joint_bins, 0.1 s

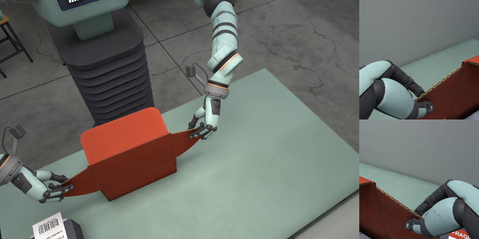R joints 39 47 -16 80 95 -75 50, 583 -265 221, -7 62 -78, 99 -2 -10, 0, tips 13 32 105, 14 46 106, 5 37 62. L joints 61 36 -46 70 94 -59 54, 611 64 220, -19 -60 -78, -98 16 11, 0, tips 13 -29 104, 14 -45 106, 6 -37 62. Torso joints 330. Base. Camera 916 -137 800, -51 28 -82, 50 86 -2

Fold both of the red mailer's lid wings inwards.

128 128 128 128 128 128 128 0 128 129 127 128 126 127 128 128 128 128 128 128 128 128 128 128 1 128 126 128 127 128 128 128 128 128 128 128 128 128
